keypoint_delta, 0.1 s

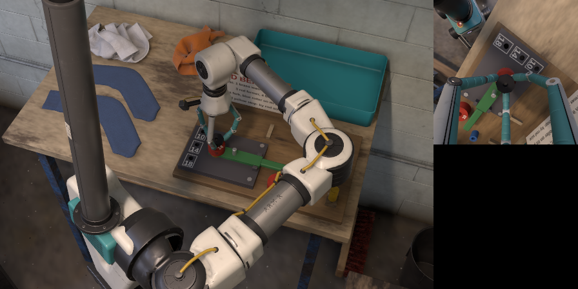R -17 1232 945, 0 100 0, 24 0 97, 33, tips 0 -23 199, 20 11 198, -20 12 199. Camera 1330, -1 80 60, 100 1 0

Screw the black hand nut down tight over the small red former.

R500500500486500523511500477t500521493i474487490m525483489
